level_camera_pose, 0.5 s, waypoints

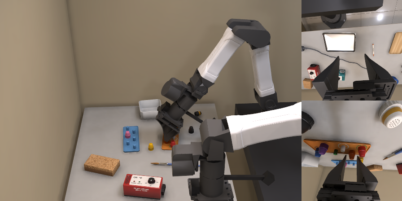R 27 1014 1406, -61 79 6, -10 -1 -99, 31. L 160 854 841, -1 100 0, 2 0 -100, 75. Camera 1044, -2 52 85, 100 4 0
R507753601439579506490499401031 L540713460499600500502500400075

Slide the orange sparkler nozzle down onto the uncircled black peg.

R509737602440579506490500401049
